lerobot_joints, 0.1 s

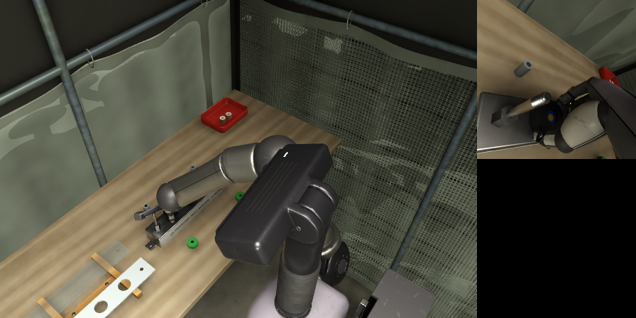R joints 159 -1 21 112 -60 -44 103, 492 -96 60, 0 0 -100, 77 -64 0, 24, tips 14 15 104, 12 64 105, 5 38 53, -8 35 48. Torso joints 648. Base. Camera -101 347 977, 44 -55 -71, -79 -62 -1
{"j1.pos": 159.0, "j2.pos": -1.3, "j3.pos": 20.9, "j4.pos": 112.3, "j5.pos": -60.2, "j6.pos": -43.8, "j7.pos": 102.7, "grip.pos": 29, "thumb_x.pos": 14.0, "thumb_y.pos": 14.5, "thumb_z.pos": 104.4, "index_x.pos": 12.0, "index_y.pos": 63.7, "index_z.pos": 105.2, "middle_x.pos": 5.3, "middle_y.pos": 37.9, "middle_z.pos": 52.9, "ring_x.pos": -8.2, "ring_y.pos": 35.2, "ring_z.pos": 47.6, "t1.pos": 647.6, "forward.pos": 0.0, "left.pos": 0.0, "turn_left.pos": 0.0}

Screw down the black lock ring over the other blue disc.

{"j1.pos": 152.2, "j2.pos": -10.2, "j3.pos": 19.7, "j4.pos": 97.8, "j5.pos": -42.4, "j6.pos": -65.0, "j7.pos": 119.0, "grip.pos": 11, "thumb_x.pos": 15.8, "thumb_y.pos": 43.0, "thumb_z.pos": 95.6, "index_x.pos": 16.4, "index_y.pos": 34.9, "index_z.pos": 95.6, "middle_x.pos": 5.3, "middle_y.pos": 37.9, "middle_z.pos": 52.8, "ring_x.pos": -8.1, "ring_y.pos": 34.6, "ring_z.pos": 48.1, "t1.pos": 648.2, "forward.pos": 0.0, "left.pos": 0.0, "turn_left.pos": 0.0}
